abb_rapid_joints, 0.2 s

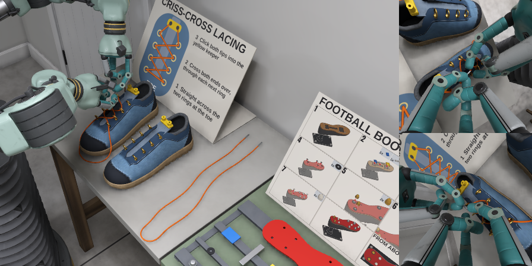R joints 120 21 -118 127 -155 55 82, 510 45 138, 62 50 -60, -47 -38 -80, 18, tips 0 24 115, 12 6 146, -12 7 146. L joints 103 28 -92 79 -86 99 -128, 529 63 140, -17 -42 -89, -82 -44 37, 10, tips 0 -28 100, 5 -1 144, -5 -1 144. Torso joints 203. Base. Camera 423 -1027 1000, 22 68 -70, 95 -31 0
T_ROB_R: MoveAbsJ [119.8,21.0,-118.3,126.7,-154.8,54.9,82.3], vmax, fine, tool0;
T_ROB_R: g_MoveTo 18.2;
T_ROB_R: Set_thumb [0.0,24.3,114.7];
T_ROB_R: Set_index [11.6,6.3,146.4];
T_ROB_R: Set_middle [-11.8,7.1,146.4];
T_ROB_L: MoveAbsJ [102.7,27.7,-92.3,78.9,-86.5,98.7,-127.5], vmax, fine, tool0;
T_ROB_L: g_MoveTo 9.9;
T_ROB_L: Set_thumb [0.0,-28.3,100.5];
T_ROB_L: Set_index [4.9,-0.7,144.2];
T_ROB_L: Set_middle [-5.5,-1.0,144.4];
Set_torso [202.9];
Set_base [0.0,0.0,0.0];

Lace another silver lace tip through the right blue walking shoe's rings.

T_ROB_R: MoveAbsJ [119.1,20.8,-118.3,126.3,-155.7,55.1,82.4], vmax, fine, tool0;
T_ROB_R: Set_thumb [0.0,24.2,114.7];
T_ROB_R: Set_index [11.9,6.5,146.6];
T_ROB_R: Set_middle [-12.3,7.5,146.4];
T_ROB_L: g_MoveTo 20.2;
T_ROB_L: Set_thumb [0.0,-28.4,100.4];
T_ROB_L: Set_index [-13.5,0.3,133.4];
T_ROB_L: Set_middle [11.9,3.5,133.4];
Set_base [0.0,0.2,0.0];
